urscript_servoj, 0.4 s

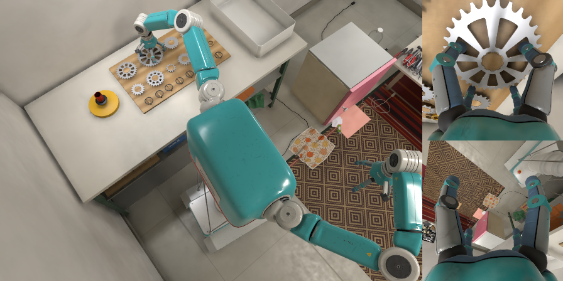R joints 113 84 -81 114 -60 98 145, 375 -304 282, 0 0 -100, 0 100 0, 126, tips 0 -73 123, 72 0 123, 0 72 123, -72 0 123. L joints 90 93 138 69 59 61 35, -20 798 27, 3 1 -100, -96 28 -2, 109, tips 0 61 123, 61 0 123, 0 -61 123, -61 0 123. Torso joints 386. Base. Camera -237 -268 1332, 17 33 -93, 87 -49 -1
servoj([1.9675, 1.4744, -1.4131, 1.9873, -1.0459, 1.7063, 2.5239]) # right
rq_move(0) # right
set_thumb([0.000, -0.073, 0.123]) # right
set_index([0.072, 0.000, 0.123]) # right
set_middle([0.000, 0.072, 0.123]) # right
set_ring([-0.072, 0.000, 0.123]) # right
servoj([1.5676, 1.6145, 2.4122, 1.2057, 1.0236, 1.0645, 0.6075]) # left
rq_move(35) # left
set_thumb([0.000, 0.061, 0.123]) # left
set_index([0.061, 0.000, 0.123]) # left
set_middle([0.000, -0.061, 0.123]) # left
set_ring([-0.061, 0.000, 0.123]) # left
set_torso([0.386])
set_base([0.000, 0.000, 0.0000])

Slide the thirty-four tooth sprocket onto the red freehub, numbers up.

servoj([1.5595, 1.6211, 2.4298, 1.2022, 1.0152, 1.0572, 0.6097]) # left
set_index([0.062, 0.000, 0.123]) # left
set_base([0.000, 0.000, 0.0001])
